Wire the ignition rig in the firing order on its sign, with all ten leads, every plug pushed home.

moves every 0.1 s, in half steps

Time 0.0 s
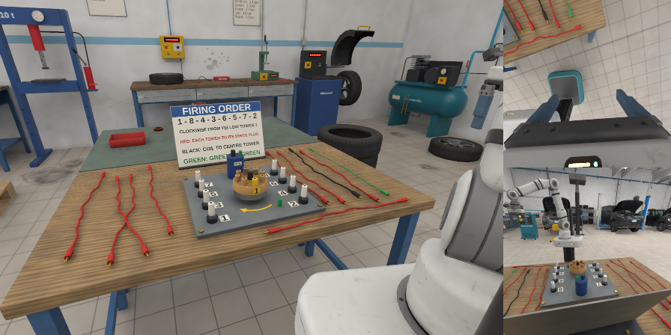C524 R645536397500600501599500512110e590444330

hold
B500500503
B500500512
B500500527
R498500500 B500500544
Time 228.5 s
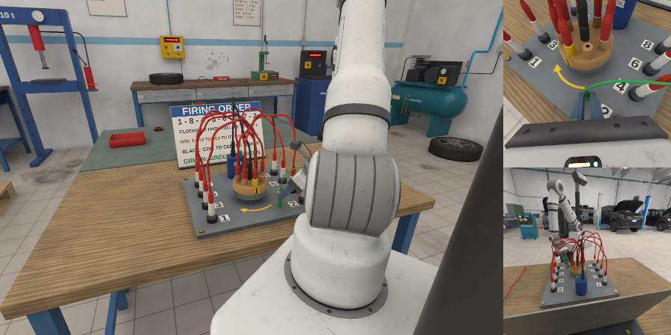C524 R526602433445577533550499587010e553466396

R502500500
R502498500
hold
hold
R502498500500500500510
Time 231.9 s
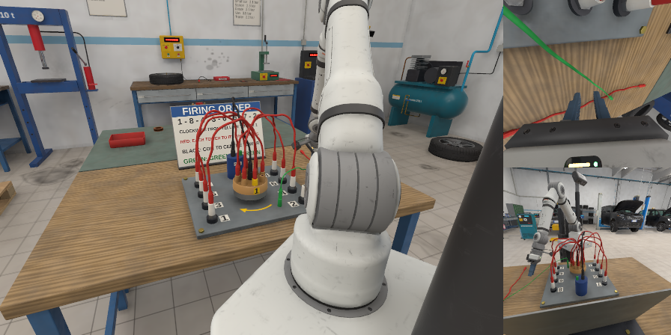C524 R567598487517586547459462583024e548472404

R526504571497484468500
R524504571497482468500
R524504571497480468500
R524502569497480468500
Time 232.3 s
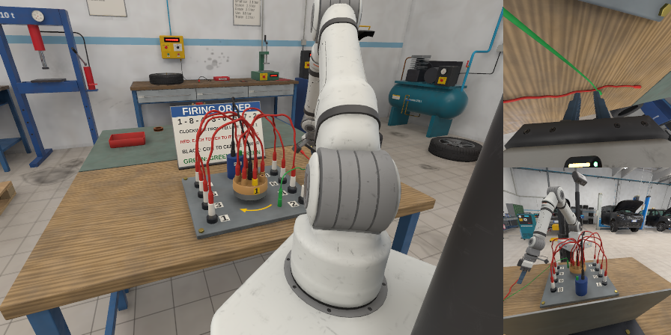C524 R573599501530582548441477577024e546481412

R524500569497482468500
R524500571497482468500
R523502565495484472500
R521508551496488478500
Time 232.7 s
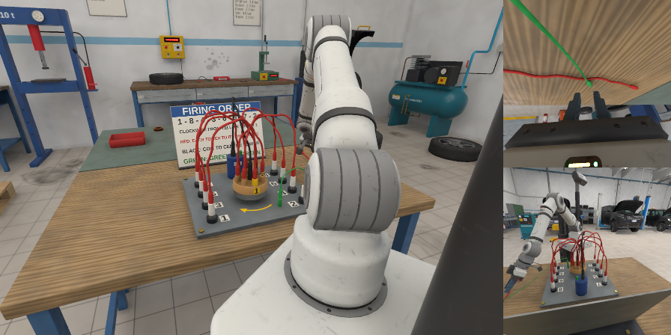C524 R578599516542576550428494569024e545491419

R516510534498492486500
R509510519
R505506507500498498500
hold
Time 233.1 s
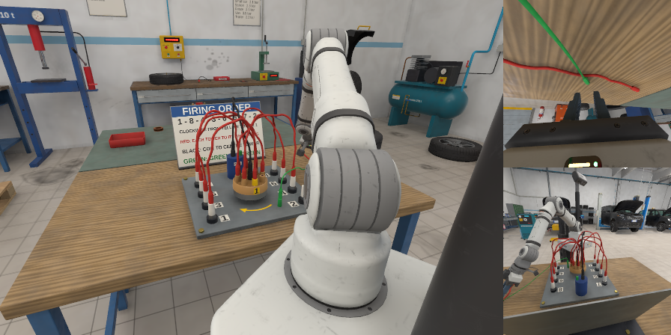C524 R580601521544574550425500566024e546496422

R500500500
hold
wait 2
R505508503496492503505
R510518509491482508500
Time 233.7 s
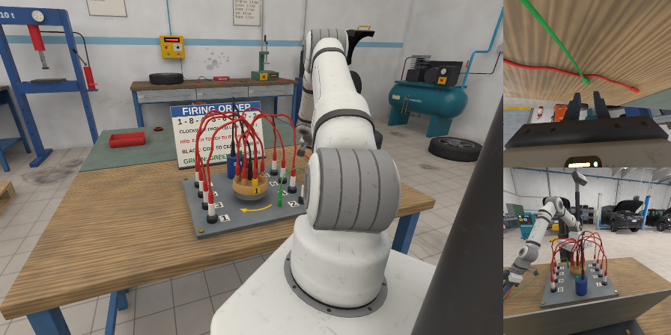C524 R580602521543575551424500564024e546497422

R514530512488478510500
R515534516488478510500
R513536518493486505500
R511534516
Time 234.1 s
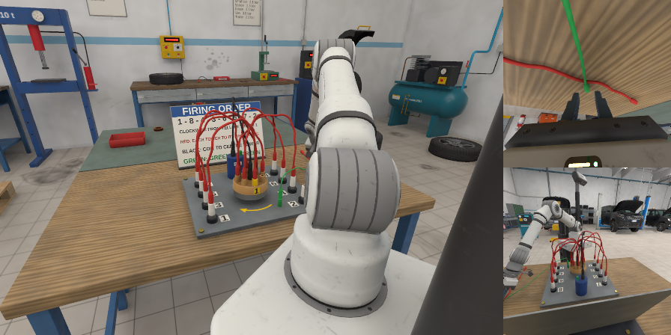C524 R583609524531581550415500553029e552503424

R508528513
R506518509
hold
R500502500
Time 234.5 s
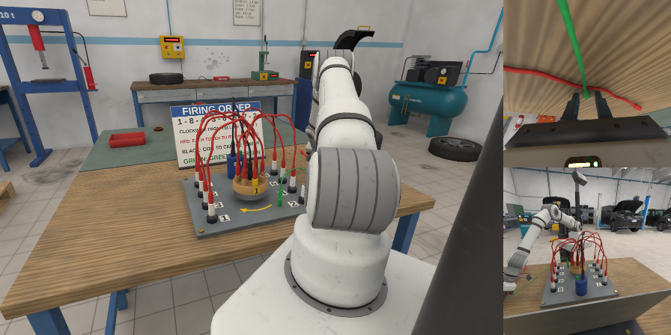C524 R585613526531581550415500553029e553508426

hold
R500500500500500500471
hold
hold
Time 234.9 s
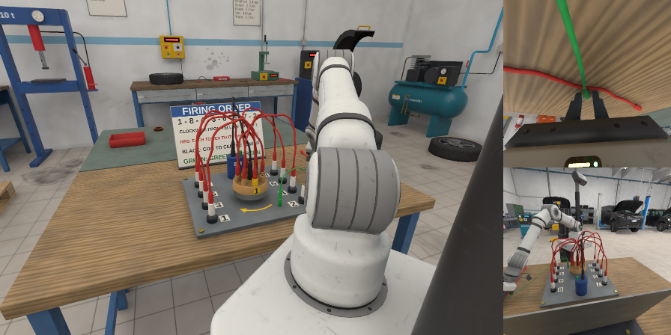C524 R584613526531581550415500553015e553508426

hold
hold
hold
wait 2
R500480500
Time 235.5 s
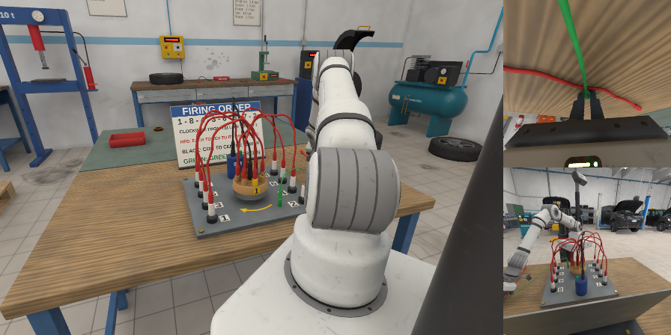C524 R584613526531581550415500553010e553508426

R500460498
R497436492498502500500
R493420485494504501500
R483406474489506504500
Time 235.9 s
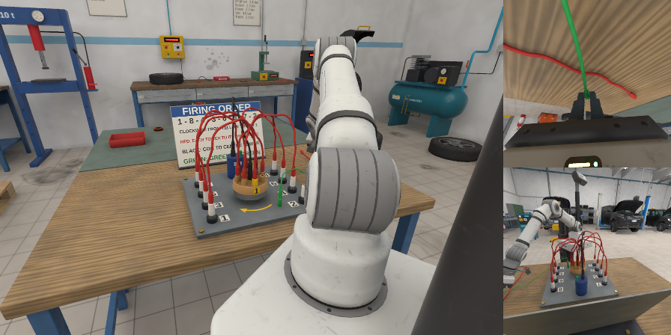C524 R584601525532582548416501554010e552499422

R474402464485508507500
R466402457483508509500
R462406454484506511500
R459406452482504513500
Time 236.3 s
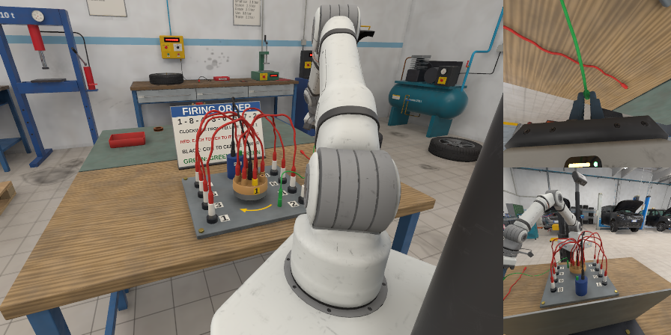C524 R577580516529588538419502558010e548484414

R459406452480504514500
R462404454480504514500
R466402455482504515500
R468402455482504515500
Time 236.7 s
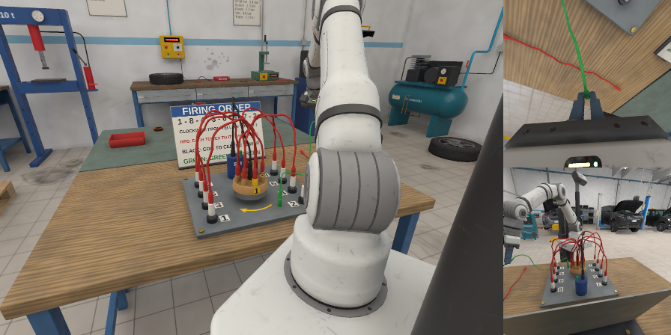C524 R569560506520595525420501560010e546473405

R468400455480504516500
R462402454478504516500
R456406455479506518500
R443422461475506522500
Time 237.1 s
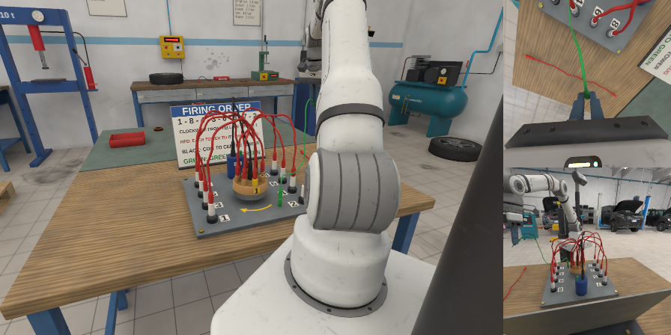C524 R561539497509599511422500562010e544467399

R428444470474506527500
R413484486472506527500
R403520500472506527500
R401550515474506527500
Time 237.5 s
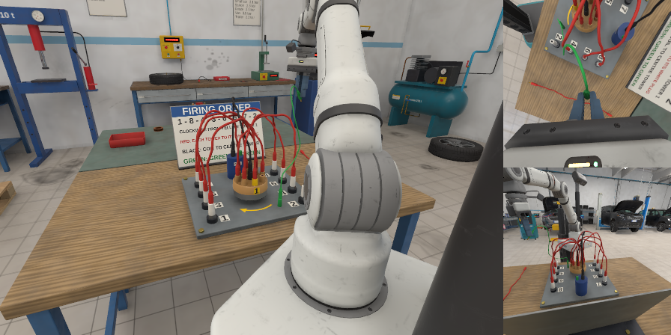C524 R543534493490599492425498566010e542472405

R407562524476508524500
R412562529476508526500
R414560529476508528500
R412560517476508528500
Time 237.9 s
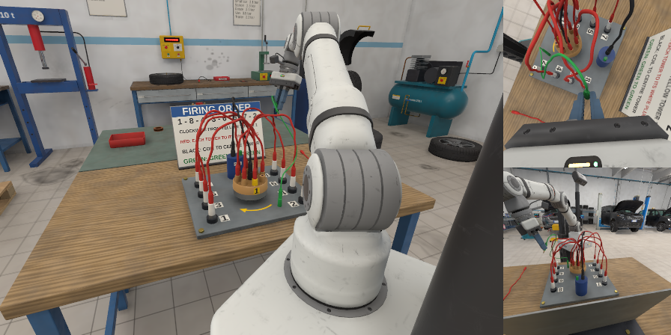C524 R524547499471592476429496570010e538491420

R409562501478508526500
R409562487477506522500
R409562477479506520500
R414568472480506516500
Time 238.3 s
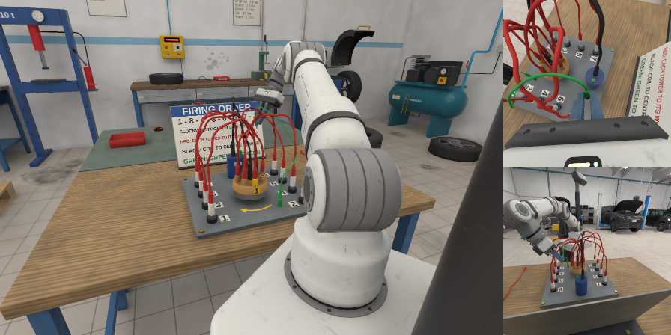C524 R505560497455581463433496574010e533504426

R422568471482506513500
R445562477487506508500
R469550483493504505500
R486532490
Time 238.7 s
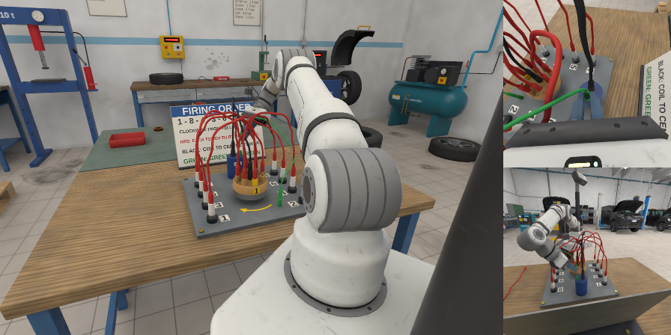C524 R492574492448574457436499577010e529507427

R495518495
R498508500
R500502500
hold
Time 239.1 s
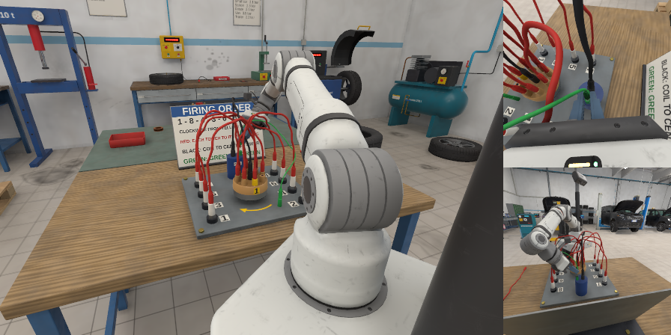C524 R491576491447573457436499577010e529508427

hold
hold
R502506500500500498500
R502516500
R500522498
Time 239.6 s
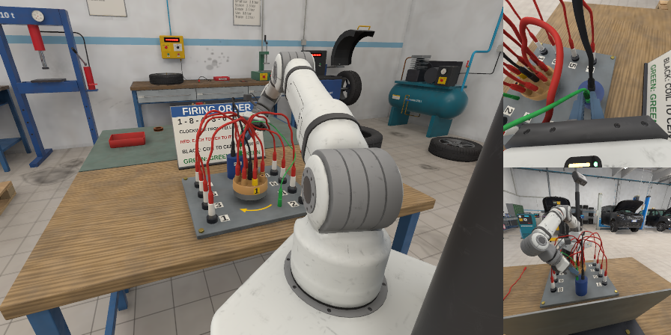C524 R492578491448574457436500577010e529509428

R500522498
R500514500
hold
hold
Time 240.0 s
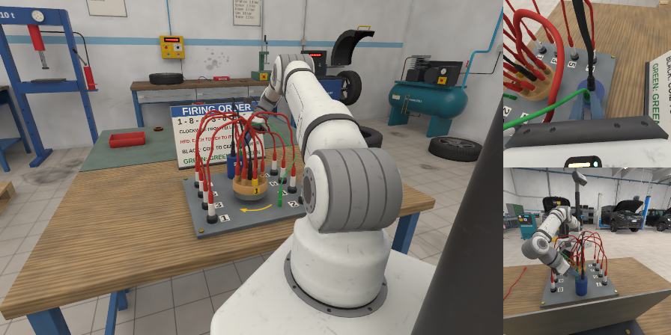C524 R491580491448573457436500577010e528510428

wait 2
R502510500
R502518500
R500524500503500495500
R500526500
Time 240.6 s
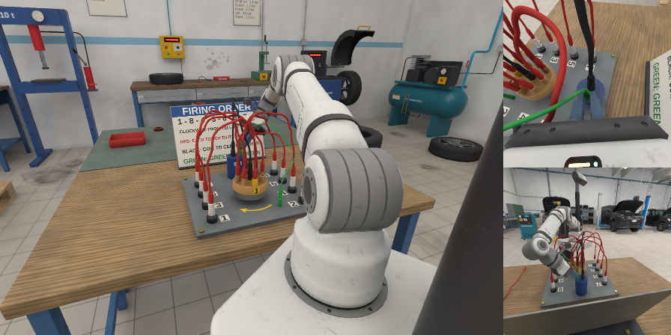C524 R491582491448574457436499577010e528511428

R502520500500500498500
R502520500496500503500
hold
R500518500501500496500
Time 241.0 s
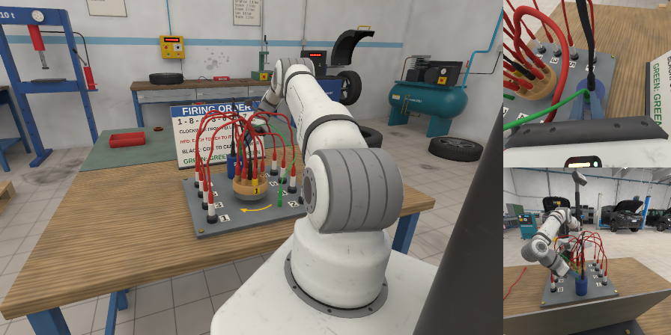C524 R491582491446572456436499577010e529512429

R500508500
R500500500
R500498500
hold
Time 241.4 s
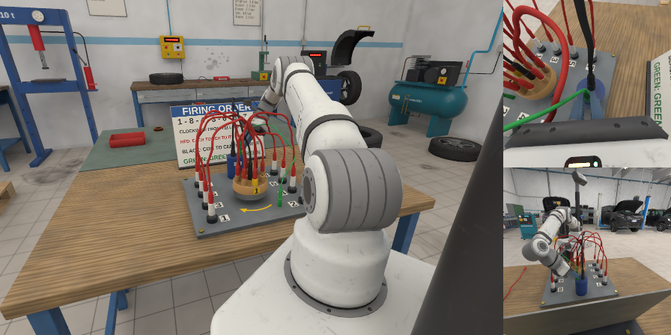C524 R491582491448573457436500577010e528511428

hold
hold
R500496500
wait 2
R502494500500500500510
R502494500500500500509
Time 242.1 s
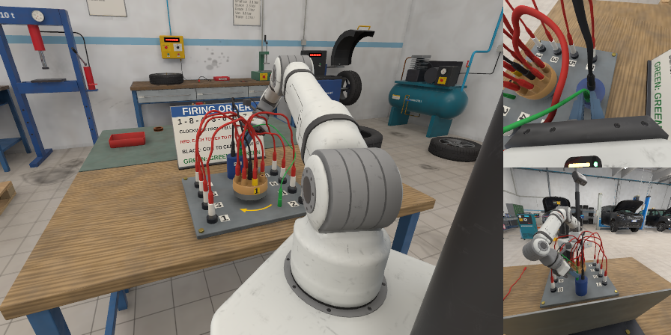C524 R491582491449574457436500577010e528511428

hold
R502496500
hold
hold
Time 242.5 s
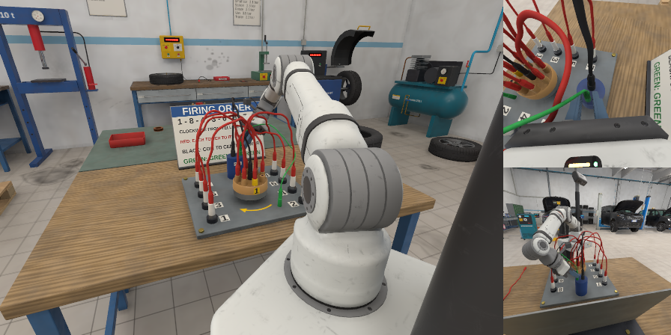C524 R491582491448574457436500577019e528511428

R505494503
R514480512
R534474523502504498500
R556480533503508491500
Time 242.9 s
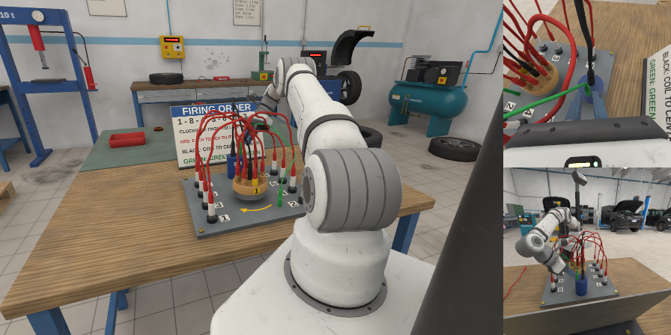C524 R497578495449575458437501578019e530512429

R578496540502512488500
R592516541503516483500
R602528540505520479500
R605534533504522477500
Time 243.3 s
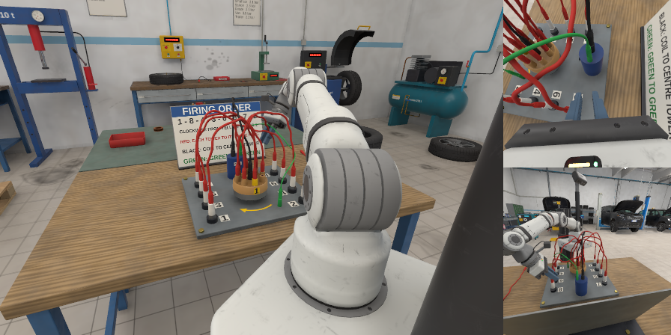C524 R516581503455582466448506585019e538519431

R604538529504522475513
R606540525504522475500
R607538518502524473500
R606536513499526472500
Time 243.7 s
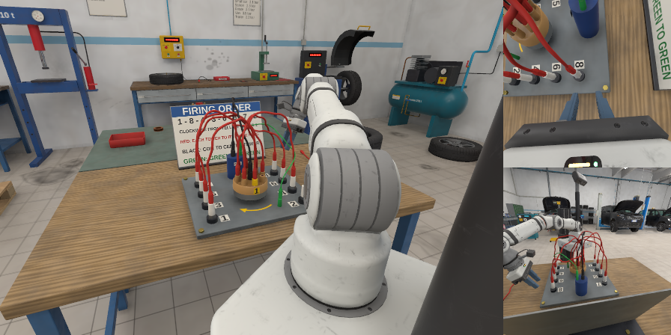C524 R539590508466590474466513593032e547524431

R596530504497524472500
R582524494495524472500
R566514485491524471500
R549508478489524471500
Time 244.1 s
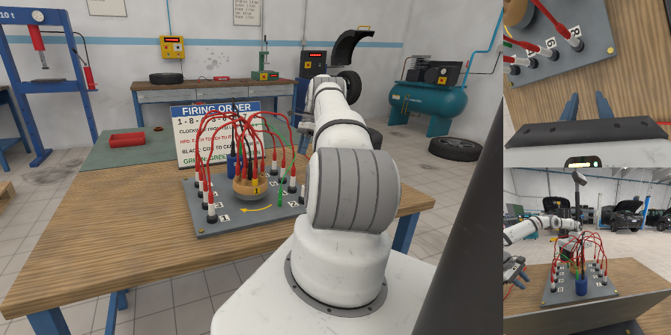C524 R556594506480595475487523596032e552524431

R536502472487524472500
R529496467485522472500
R526496463485522472500
R528498463485524472500
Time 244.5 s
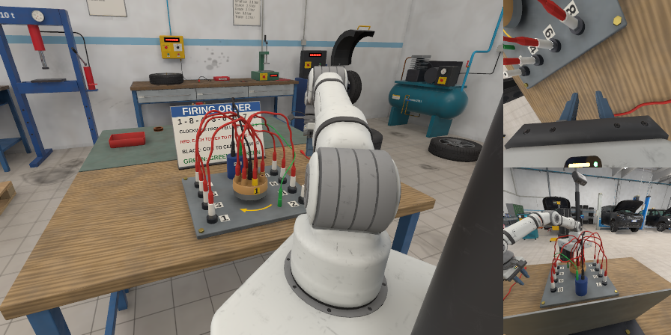C524 R562594499494594467509533594032e551517429

R536500461487524474500
R544504462489524473500
R551506463489524473500
R554508462489524471500
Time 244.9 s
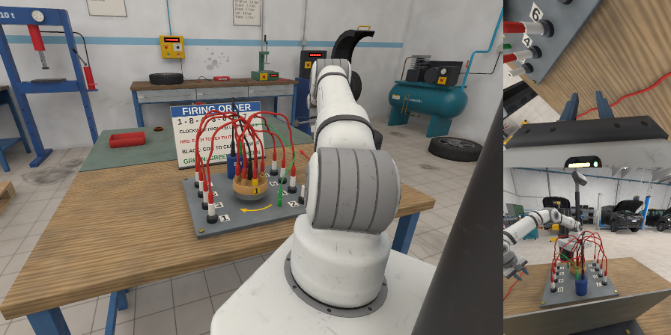C524 R572595491506591459533537587032e552513428

R556510462491524471500
R556510460491524471500
R554510458491524471500
R552510457491524471500
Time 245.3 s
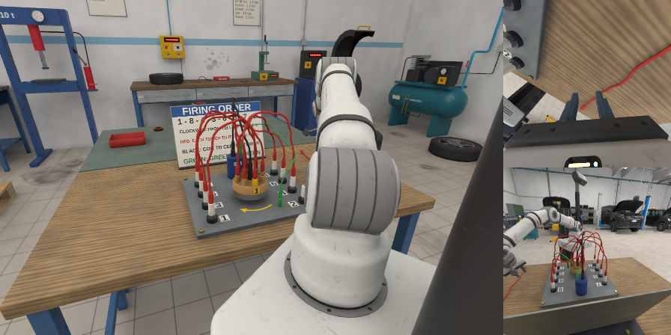C524 R583597482516586451556533576032e555512427

R547508455491524471500
R545504454491524471500
R541504453491522471500
R539502453491522471500
